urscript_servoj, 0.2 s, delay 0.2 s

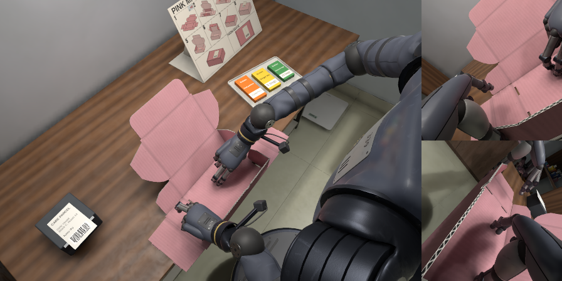R joints 38 38 -82 103 49 -35 -31, 399 -34 797, 27 2 -96, -1 100 2, 90, tips 15 -5 124, 25 102 125, 6 98 125, -10 40 66, -22 39 60. L joints -33 13 -19 126 -29 -43 37, 354 164 838, 30 1 -95, -95 -3 -30, 94, tips 14 10 124, 23 -98 127, 6 -102 125, -10 -41 66, -21 -39 59. Torso joints 789. Base. Camera 136 355 1648, 36 -43 -83, -78 -63 -2
servoj([0.6595, 0.6592, -1.4256, 1.7900, 0.8540, -0.6160, -0.5425]) # right
rq_move(16) # right
set_thumb([0.015, -0.005, 0.124]) # right
set_index([0.025, 0.102, 0.125]) # right
set_middle([0.006, 0.098, 0.125]) # right
set_ring([-0.010, 0.040, 0.066]) # right
set_little([-0.022, 0.039, 0.060]) # right
servoj([-0.5682, 0.2325, -0.3253, 2.1935, -0.5034, -0.7499, 0.6525]) # left
rq_move(4) # left
set_thumb([0.014, 0.010, 0.124]) # left
set_index([0.023, -0.098, 0.127]) # left
set_middle([0.006, -0.102, 0.125]) # left
set_ring([-0.010, -0.041, 0.066]) # left
set_little([-0.021, -0.039, 0.059]) # left
set_torso([0.789])
set_base([0.000, 0.000, 0.0000])

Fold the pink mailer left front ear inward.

servoj([0.6552, 0.6460, -1.4390, 1.7529, 0.8543, -0.6143, -0.5564]) # right
rq_move(54) # right
set_thumb([0.016, -0.002, 0.125]) # right
set_index([0.028, 0.099, 0.125]) # right
set_ring([-0.010, 0.040, 0.067]) # right
set_little([-0.021, 0.038, 0.060]) # right
servoj([-0.2689, 0.2163, -0.5240, 2.0726, -0.3993, -1.1056, 0.6710]) # left
rq_move(8) # left
set_thumb([0.016, 0.008, 0.124]) # left
set_index([0.024, -0.102, 0.125]) # left
set_little([-0.021, -0.039, 0.058]) # left
set_torso([0.788])
set_base([0.000, 0.000, 0.0001])
